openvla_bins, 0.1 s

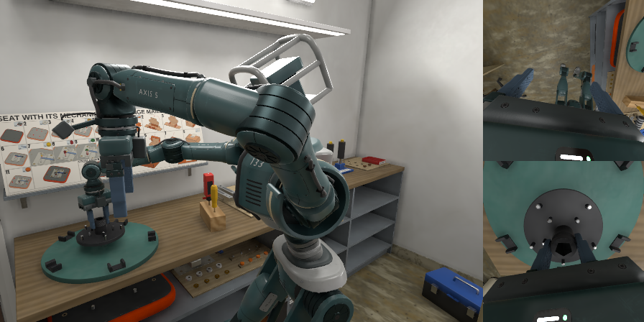R -538 235 1120, 2 97 25, 63 -21 75, 43. L -220 68 554, -1 97 25, -25 -24 94, 110. Base. Camera 1408, 1 -97 -25

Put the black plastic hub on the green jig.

129 130 128 128 128 128 78 128 128 128 128 128 128 255 128 128 128
